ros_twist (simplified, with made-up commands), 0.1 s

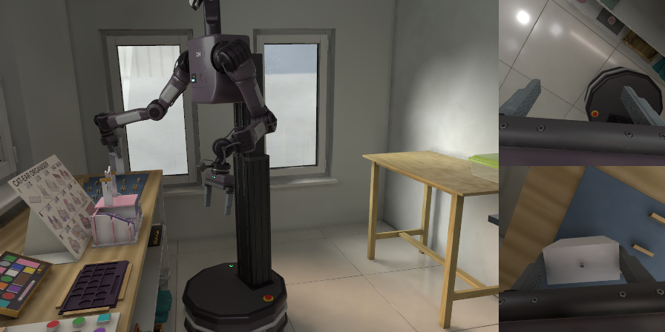R 389 -630 879, -25 -4 -97, -19 98 1, 89. L 245 369 832, 17 3 -99, 17 -99 0, 110. Base. Camera 746 1466 1251, -49 -84 -22, -86 51 -3

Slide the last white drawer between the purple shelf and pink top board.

right_twist: {linear: {x: 0.004, y: 0.003, z: 0.024}, angular: {x: 0.00, y: 0.00, z: 0.00}}
right_gripper: {position: 0.079}
left_twist: {linear: {x: 0.000, y: 0.000, z: 0.000}, angular: {x: 0.00, y: 0.00, z: 0.00}}
left_gripper: {position: 0.110}
cmd_vel: {linear: {x: 0.000, y: 0.000}, angular: {z: 0.00}}
